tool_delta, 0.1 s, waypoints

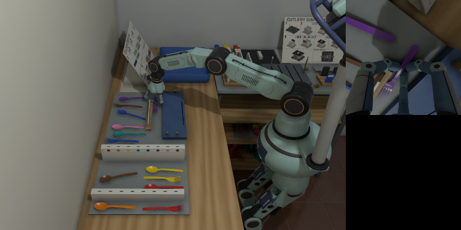R -76 1115 1418, -5 100 0, 100 5 5, 13, tips 0 -16 133, 12 8 134, -12 8 133. Base. Camera 1973, 1 65 76, 100 -2 0

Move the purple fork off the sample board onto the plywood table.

R500500500500500499497t500502498i497498497m502498498 B500500500
